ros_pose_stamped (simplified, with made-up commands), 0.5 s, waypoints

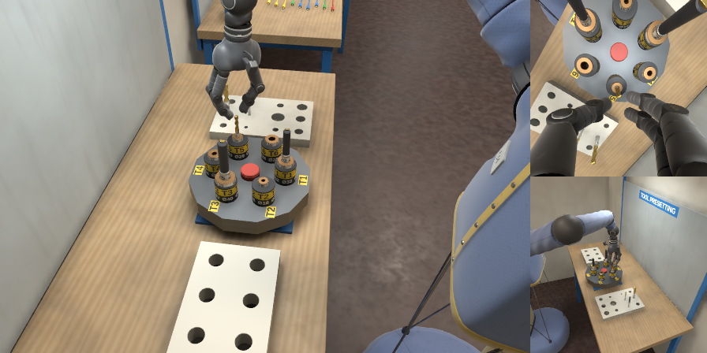R 724 -150 213, 6 7 -100, 70 71 9, 21, tips 0 -23 177, 15 21 178, -15 21 178. Base. Camera 360 629 805, 25 -67 -70, -94 -34 0
pose: {position: {x: 0.7240, y: -0.1500, z: 0.2134}, orientation: {x: 0.382, y: 0.923, z: 0.043, w: 0.013}}
gripper: {position: 0.0209}
thumb: {thumb_x: 0.0000, thumb_y: -0.0227, thumb_z: 0.1769}
index: {index_x: 0.0152, index_y: 0.0210, index_z: 0.1780}
middle: {middle_x: -0.0152, middle_y: 0.0205, middle_z: 0.1780}
base: {forward: 0.0000, left: 0.0000, turn_left: 0.000}

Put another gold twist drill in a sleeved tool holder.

pose: {position: {x: 0.7658, y: -0.2236, z: 0.2260}, orientation: {x: 0.381, y: 0.924, z: 0.037, w: 0.012}}
gripper: {position: 0.0251}
thumb: {thumb_x: 0.0000, thumb_y: -0.0246, thumb_z: 0.1769}
index: {index_x: 0.0152, index_y: 0.0230, index_z: 0.1779}
middle: {middle_x: -0.0152, middle_y: 0.0234, middle_z: 0.1781}
